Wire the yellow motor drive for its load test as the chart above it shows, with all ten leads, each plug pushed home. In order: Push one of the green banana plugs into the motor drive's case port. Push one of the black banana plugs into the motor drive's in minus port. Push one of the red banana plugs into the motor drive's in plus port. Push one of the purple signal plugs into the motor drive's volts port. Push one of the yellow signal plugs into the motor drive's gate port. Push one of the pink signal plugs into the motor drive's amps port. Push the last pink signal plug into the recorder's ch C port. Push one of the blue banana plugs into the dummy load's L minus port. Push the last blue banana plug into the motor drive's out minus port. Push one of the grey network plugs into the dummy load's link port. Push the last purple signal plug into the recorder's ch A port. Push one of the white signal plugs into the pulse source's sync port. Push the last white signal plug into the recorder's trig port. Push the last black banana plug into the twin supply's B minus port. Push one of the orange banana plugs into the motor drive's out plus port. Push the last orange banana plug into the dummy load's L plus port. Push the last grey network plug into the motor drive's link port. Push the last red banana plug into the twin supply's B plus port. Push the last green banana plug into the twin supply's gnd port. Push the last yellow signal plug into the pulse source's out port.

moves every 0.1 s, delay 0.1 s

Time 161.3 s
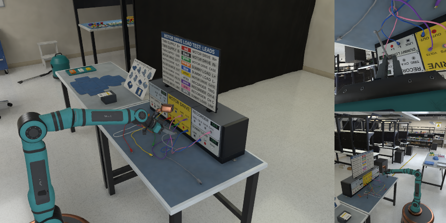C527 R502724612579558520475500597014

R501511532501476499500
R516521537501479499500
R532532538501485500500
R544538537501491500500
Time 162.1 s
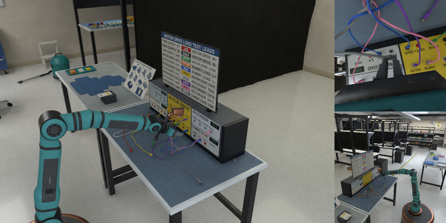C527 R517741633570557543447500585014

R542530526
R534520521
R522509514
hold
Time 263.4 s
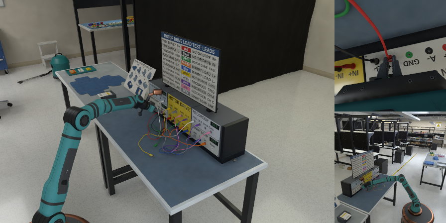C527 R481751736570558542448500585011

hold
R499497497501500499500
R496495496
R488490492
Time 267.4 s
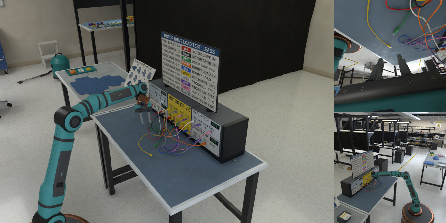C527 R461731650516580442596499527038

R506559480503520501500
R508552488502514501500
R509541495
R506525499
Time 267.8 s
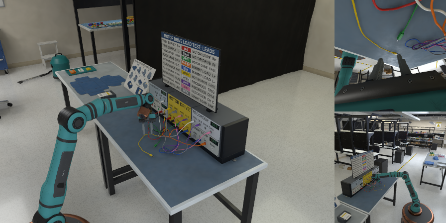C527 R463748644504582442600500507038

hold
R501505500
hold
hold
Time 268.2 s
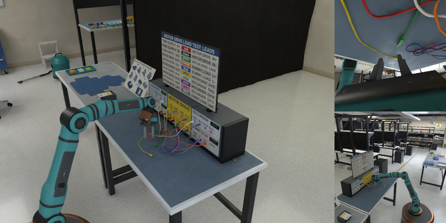C527 R465753645503582443600500505038

hold
R500502498495501500500
R501505497490501500500
R502511496483502499500
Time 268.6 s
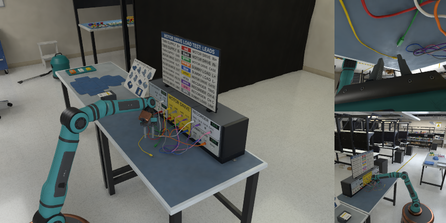C527 R465754644503581441600500504038

R504514495479502499500
R510516495477503499500
R517516495477503500500
R526517496483502500500
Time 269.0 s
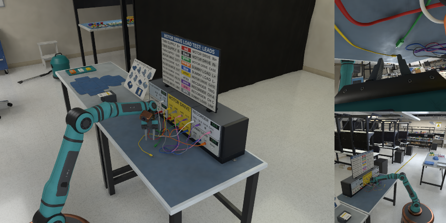C527 R467758643502567426600500502038

R529517497
R523518498
R514518498
R506514499
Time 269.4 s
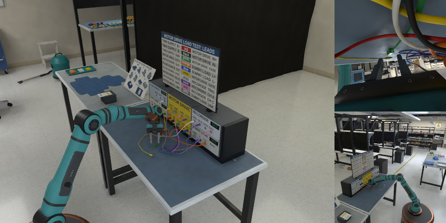C527 R474763643500558418600500501038

hold
hold
R500500499500500500462
hold
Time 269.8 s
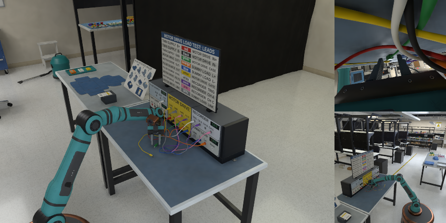C527 R475767643501557418600500501038

hold
hold
hold
hold
R499485498
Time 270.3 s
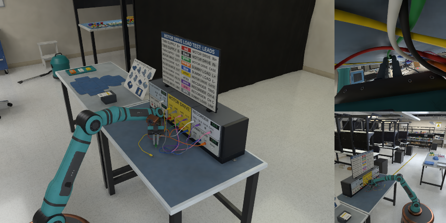C527 R475767643501557418600500501011

R497471498500498500500
R491458496500492500500
R484453495500485500500
R477458494500478500500
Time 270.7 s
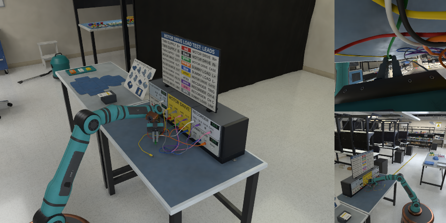C527 R474759642504557418600500504011

R474463494500475500500
R472468493500473500500
R473471495500473500500
R474473502500472499500
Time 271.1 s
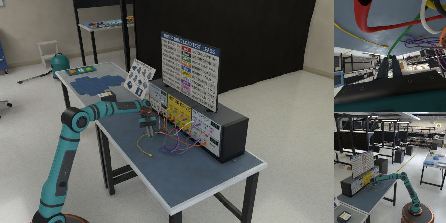C527 R467748641524557422596500530011

R477475511500472500500
R481478524500472500500
R484480534500472500500
R487483542501473500500
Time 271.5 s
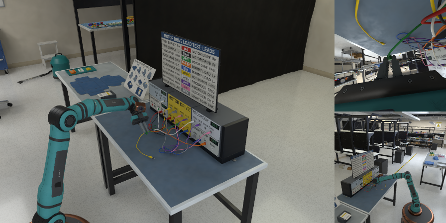C527 R460741644546557432583501556011

R487486545501473500500
R487488547501472500500
R487489548501472499500
R486489548501472499500
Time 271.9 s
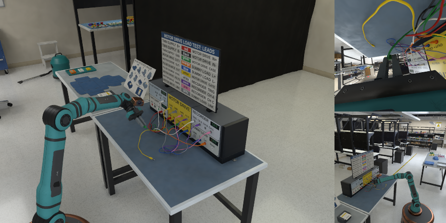C527 R457737656561557445567501575011

R486489549501472500500
R486490549501472500500
R486490549501472500500
R486490549501472500500
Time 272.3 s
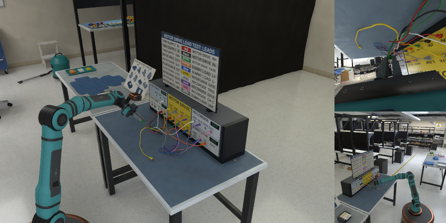C527 R452734671574557465542501591011

R485489549501472500500
R484489549501472500500
R484489550501472500500
R483489550501472500500
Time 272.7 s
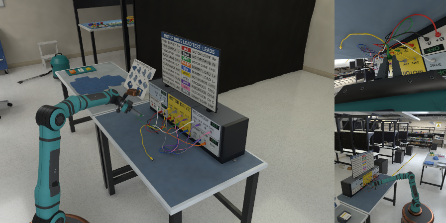C527 R447732688582557490511501599011

R483489550501472500500
R483489549501472500500
R483489549501472500500
R482489550501472500500
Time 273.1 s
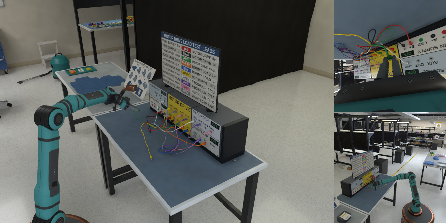C527 R442729703581557514482501598011

R484491550501472500500
R495500551501475500500
R510511551502479500500
R529524547502486500500
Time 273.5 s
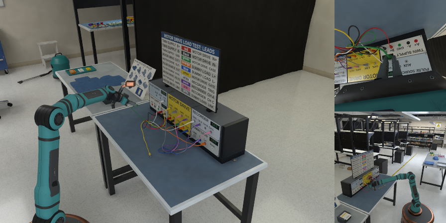C527 R438727719574557536456501590011

R543534541
R551540537501496500500
R554543533
R554542532
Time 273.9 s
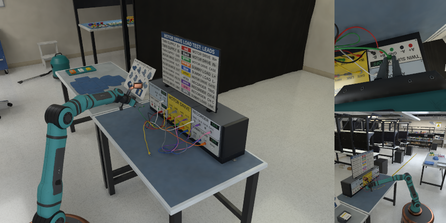C527 R450737732570557543448500585011

R551539529
R544530525
R535519519
R523509512
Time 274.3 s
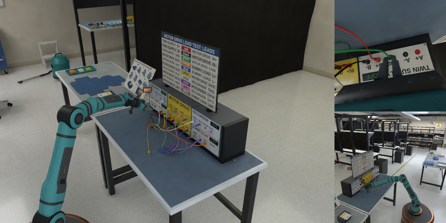C527 R463748741570557543447501585011

hold
hold
hold
hold
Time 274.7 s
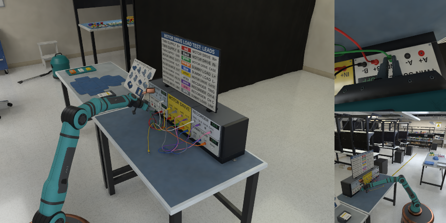C527 R469751744570556543447500585011

hold
hold
hold
R503498500
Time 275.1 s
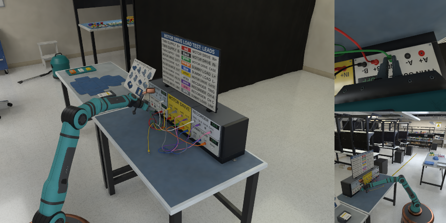C527 R469751744570556543447500585011

R506498502
R508499503
R508499504
R508498504
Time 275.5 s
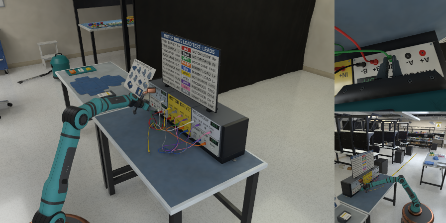C527 R471751745570557543447500585011

R508498503
R506498502
R504498501501500500500
hold
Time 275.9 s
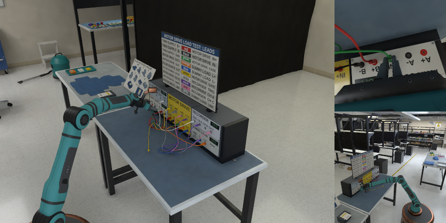C527 R472751746570557543447500585011

hold
hold
hold
R503499501
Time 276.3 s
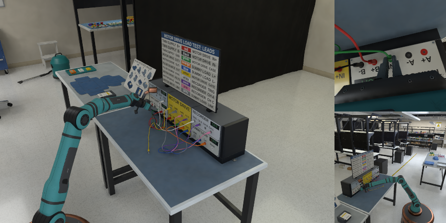C527 R473751747570556544447500585011

R506499502
R509499504
R510499505
R510499505
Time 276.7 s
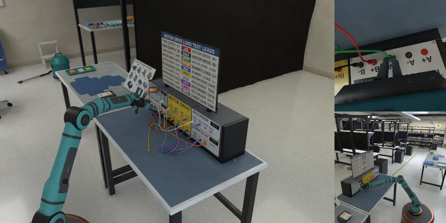C527 R473751747570557543447500585011

hold
hold
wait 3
R503499501
R501498500501500499527
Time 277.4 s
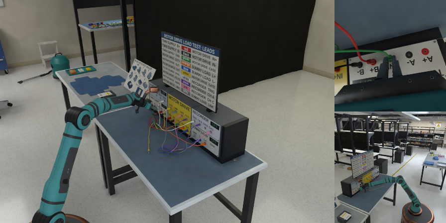C527 R474751747570558543447500585011

hold
hold
hold
R497496497
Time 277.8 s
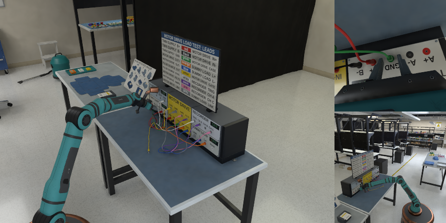C527 R475751748570557543448500585038

R489491492
R478482486
R464470477
R455460471
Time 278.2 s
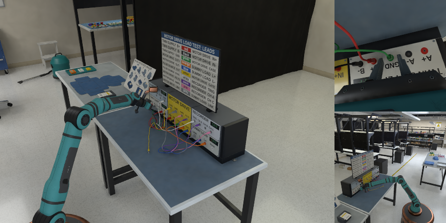C527 R473750746570557543448500585038

R449455468
R447452466
R447452464500501500500
R451455460499504501488
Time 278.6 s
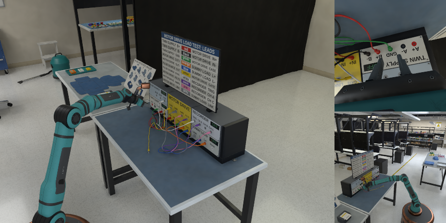C527 R458737738570556544447500585038

R463466455499510502500
R479479450498517503500
R494492448498523504500
R504499449498526504500
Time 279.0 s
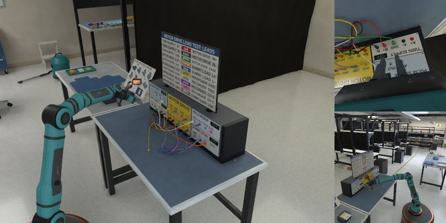C527 R446727727572557540452500588026

R510503450498527505500
R512504450499528505500
R512503450499528505500
R512503450499528505500
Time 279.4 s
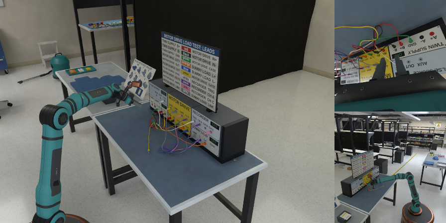C527 R448727710577562517479499598026

R511503450499528505500
R511503451499528505500
R511503451500528505500
R511503451500528505500
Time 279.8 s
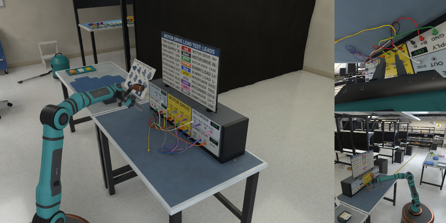C527 R451728696575566495507499600026

R510503451501527505500
R510503451501528505500
R510503452501528504500
R509504452501528504500
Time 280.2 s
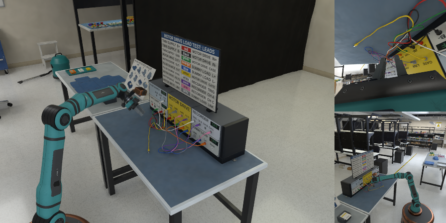C527 R454729681567570475535499594026

R509504453502528504500
R509504453502527504500
R509503453503527504500
R509504453503527504500
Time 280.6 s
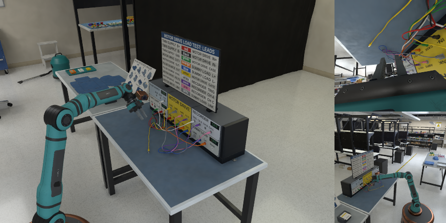C527 R457730667555573459560499580026

R509503453503528504500
R508504454503528504500
R508505455504528503500
R508509455504527503500
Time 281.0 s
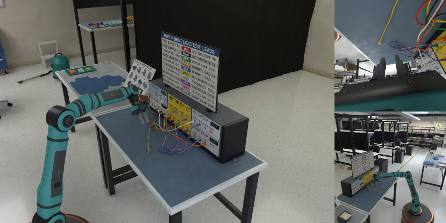C527 R460732654539577449580499560026

R508516456504527502500
R507525456504527502500
R507535459504526502500
R506541464503523502500
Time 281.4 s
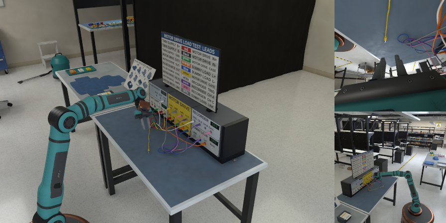C527 R463736640522580444594499535026

R504541474502516501500
R502536484501510501500
R500524492
hold
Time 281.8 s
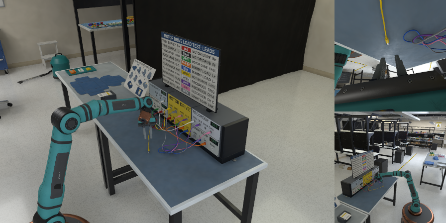C527 R464749631509582443599500516026

hold
hold
hold
hold
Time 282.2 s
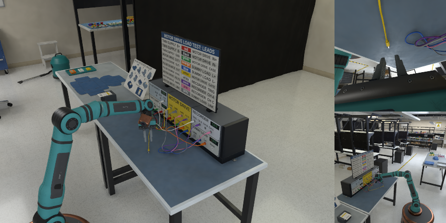C527 R464752631508582443599500514026

R499507497496501499500
R499517495492502499500
R499529493488504498500
R499536492486504498500
R499535494488504499500
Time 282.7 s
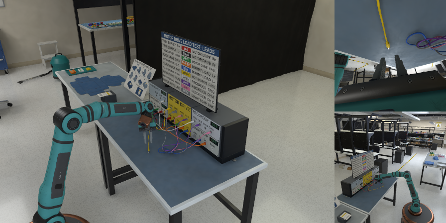C527 R464756630507578438599500512026

R499530496
R499520498
R499511498
hold
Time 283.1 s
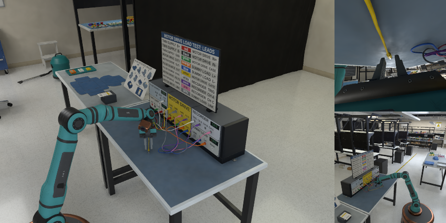C527 R464766628506571430600500509026

R499501499500500500474
hold
hold
hold
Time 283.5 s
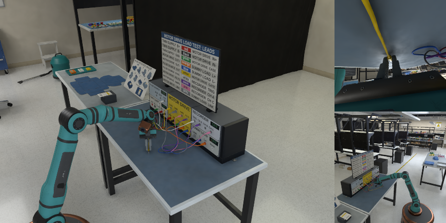C527 R464767628506571430600500508011

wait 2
R500485500
R500469501500499500500
R500448504500497499500
R500434508500494499500
